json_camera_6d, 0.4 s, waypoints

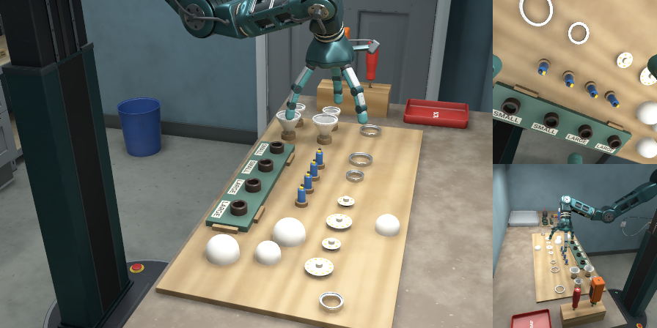R 171 -113 1207, 5 93 37, -34 37 -87, 148, tips 0 -84 153, 73 42 153, -73 42 153. Base. Camera 642, -3 -88 -47
{"arm": {"position": [0.171, -0.113, 1.207], "rotation": [0.941, 0.081, -0.330, -0.335, 0.369, -0.867], "gripper": 0.148, "thumb": [0.000, -0.084, 0.153], "index": [0.073, 0.042, 0.153], "middle": [-0.073, 0.042, 0.153]}, "base": [0.000, 0.000, 0.000]}

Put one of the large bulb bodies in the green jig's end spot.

{"arm": {"position": [0.167, -0.134, 1.243], "rotation": [0.885, 0.193, -0.424, -0.465, 0.424, -0.777], "gripper": 0.148, "thumb": [0.000, -0.082, 0.153], "index": [0.071, 0.041, 0.153], "middle": [-0.071, 0.041, 0.153]}, "base": [0.000, 0.000, 0.000]}
